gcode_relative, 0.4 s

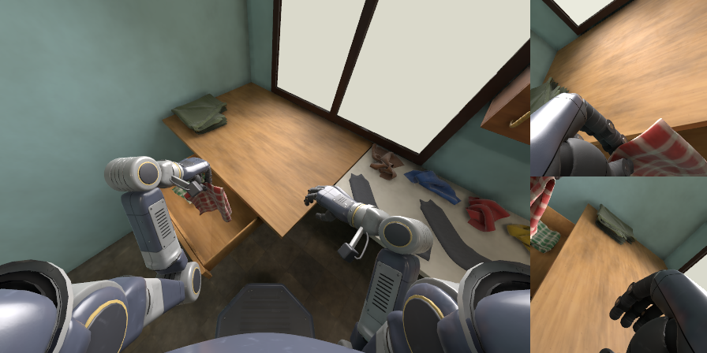R 361 -148 923, 28 19 -94, 77 54 34, 31, tips 15 24 124, 21 70 125, 4 70 125, -13 70 121, -28 72 109. L 431 188 947, 7 -2 -100, -92 38 -7, 0, tips 15 -38 124, 21 -52 126, 8 -53 126, -13 -48 122, -28 -49 109. Base. Head 0 52. Camera 107 0 1408, 62 0 -79, 0 -100 0

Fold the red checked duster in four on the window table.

T1 G91 G1 X0.0 Y0.0 Z0.0 A0.0 B0.0 C0.0 S32.1
T2 G91 G1 X-10.4 Y-3.1 Z-3.0 A-0.2 B0.3 C-13.7 S0.0
